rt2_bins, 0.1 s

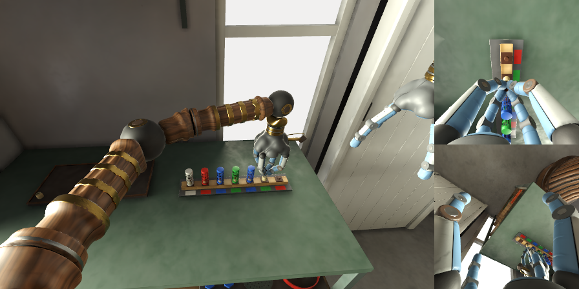R 628 -441 312, 0 0 -100, 0 100 0, 195, tips 0 -110 179, 109 0 179, 0 109 179, -109 0 179. L 731 -126 85, 0 1 -100, -58 -82 0, 6, tips 0 12 179, 13 0 179, 0 -14 179, -13 0 179. Base. Camera 124 5 662, 79 8 -61, 10 -99 0

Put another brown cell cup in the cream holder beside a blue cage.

0 128 128 128 128 128 128 0 128 128 128 128 128 128 128 128 128 128 128 128 128 127 126 128 128 128 255 128 128 128 128 128 128 128 128 128 128 128 128 128 128 128
